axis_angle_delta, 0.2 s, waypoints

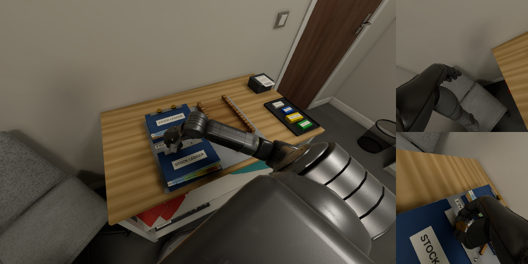R 426 -211 83, 0 0 -100, 95 32 0, 16, tips 15 31 123, 24 61 125, 3 64 125, -10 40 61, -21 39 55. L 525 173 441, 0 0 -100, -100 0 0, 96, tips 15 12 123, 21 -106 124, 4 -106 125, -13 -107 122, -28 -104 102. Base. Head -38 50. Camera 53 -48 663, 50 -40 -77, -62 -79 0

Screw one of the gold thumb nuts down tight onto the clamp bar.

right position: 0.1 -0.1 0.0; rotation: -0.01 0.00 -1.00 40.2; gripper: 0.0; thumb: 0.5 3.6 -1.8; index: -0.3 -1.9 -0.8; middle: 0.2 -2.1 -0.9; ring: 0.0 0.1 -0.4; little: 0.0 0.1 -0.3
left position: 0.0 0.1 0.0
base: 0.0 0.0 0.0
